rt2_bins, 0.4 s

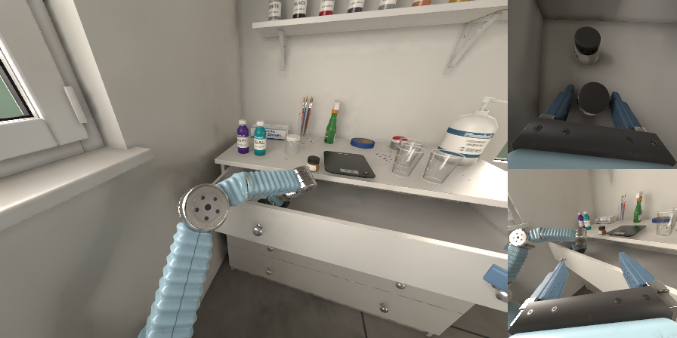R 341 -291 935, 69 72 -7, 72 -69 2, 94. L 585 167 724, 15 61 -78, 97 -24 -1, 66. Camera 59 28 1182, 84 28 -46, 32 -95 0

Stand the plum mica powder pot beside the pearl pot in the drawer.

0 128 128 128 128 128 128 0 129 128 132 128 128 128 53
